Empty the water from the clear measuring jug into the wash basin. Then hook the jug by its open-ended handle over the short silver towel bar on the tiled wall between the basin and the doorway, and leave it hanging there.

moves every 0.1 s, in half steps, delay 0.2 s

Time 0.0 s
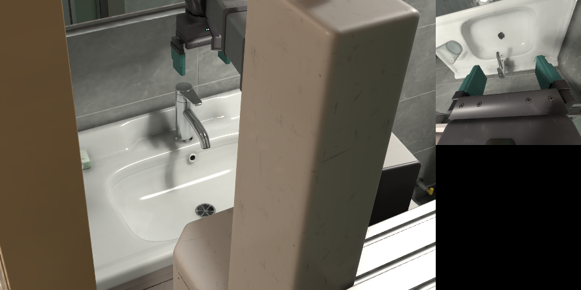C538 R500680544500600500412500452094e508631520

hold
R500502500
R500510500e500510500
R500520500e500520500
R500532500e500532500
R500542500e500542500
R500552500e500548500
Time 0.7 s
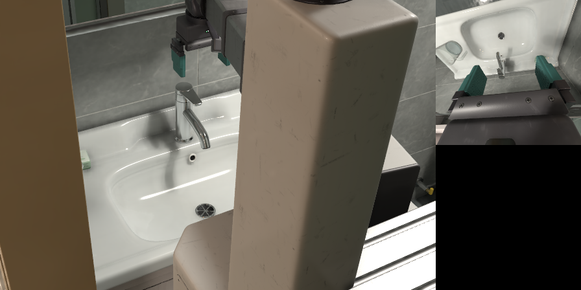C538 R500681544500600500412500452094e508633520

R500560500e500552500
R500566500e500552500
R500566500e500550500
R500564500e500552500
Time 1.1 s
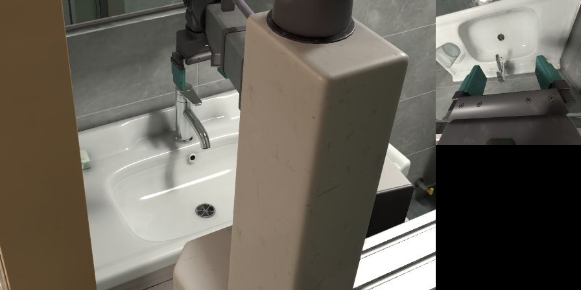C538 R500690544500600500412500452094e508641520

R500564500e500552500
R500566500e500550500
R500564500e500550500
R500564500e500552500
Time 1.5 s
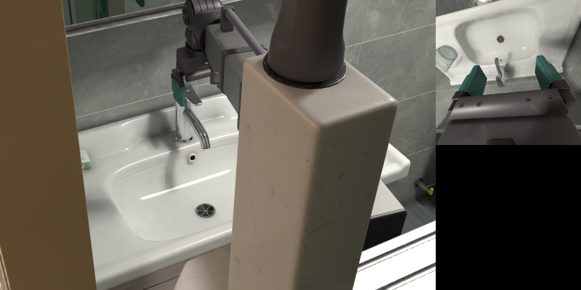C538 R500700544500600500412500452094e508651520

R500564500e500552500
R500564500e500550500
R500564500e500550500
R500566500e500550500
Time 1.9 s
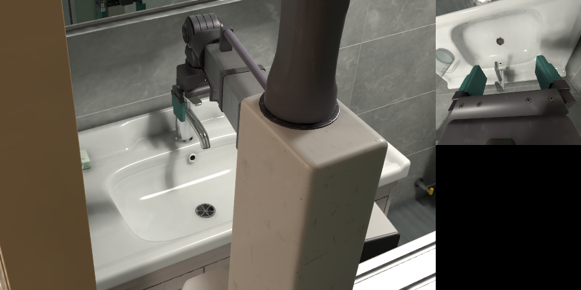C538 R500710544500600500412500452094e508661520

R500564500e500552500
R500566500e500550500
R500564500e500550500
R500564500e500550500
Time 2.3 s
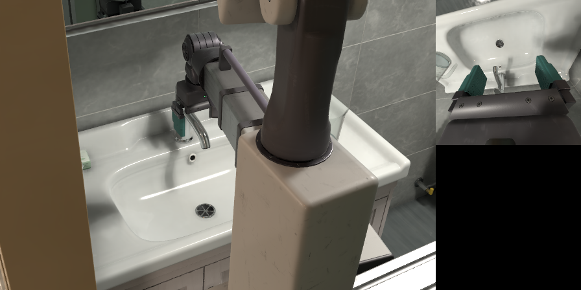C538 R500720544500600500412500452094e508671520

R500564500e500552500
R500564500e500550500
R500562500e500552500
R500556500e500550500
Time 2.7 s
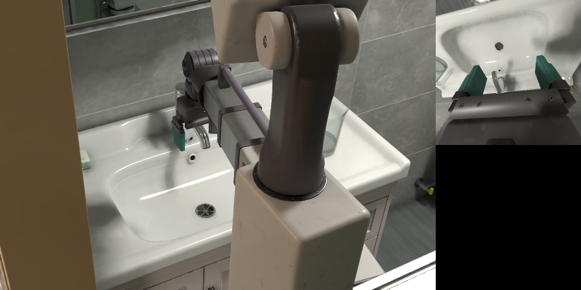C538 R500730544500600500412500452094e508681520

R500548500e500548500
R500534500e500534500
R500518500e500518500
hold
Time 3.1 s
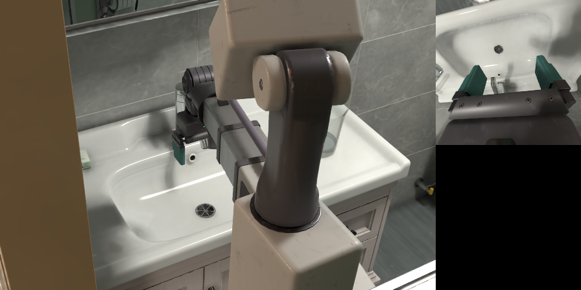C538 R500740544500600500412500452094e508691520

hold
hold
R529500518500488500460
R562500538500476498460
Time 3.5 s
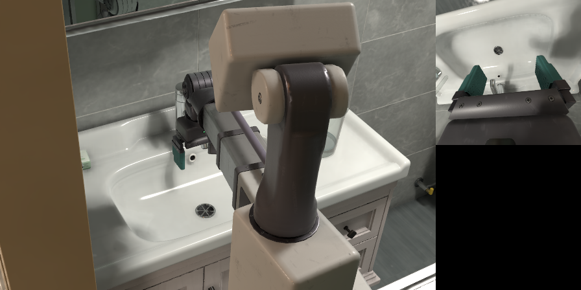C538 R500742544500600500412500452094e508694520

R596502561500464498460
R612502572502458498500
R623500579502452498460
R625498581503452496460
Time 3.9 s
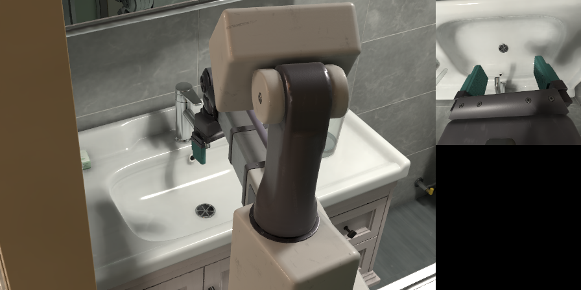C538 R512742551500600500421500438084e516694525

R627500583503450496467
R627500583505450497500
R629500584505450497500
R629500584505450497500
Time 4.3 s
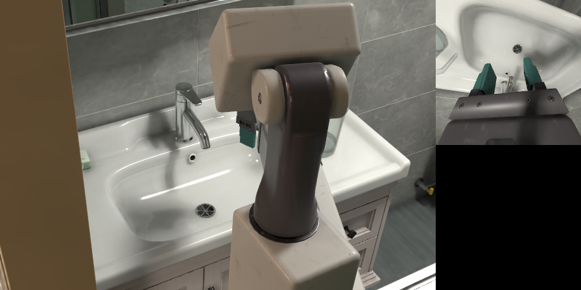C538 R535742567501600502445502417049e534694539

R626500585503450496500
R626500587502450498500
R619498582504452499500
R612498576504454499500
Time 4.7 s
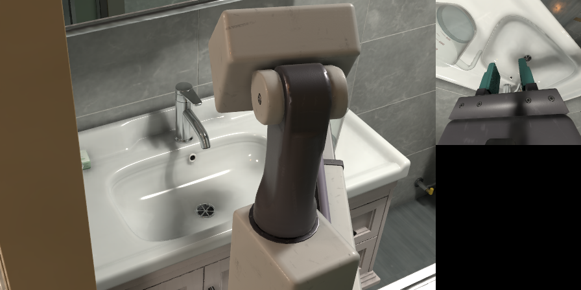C538 R559742582501600504475504403038e555694553

R592498562504462499500
R572500550502470498500
R541500530
hold
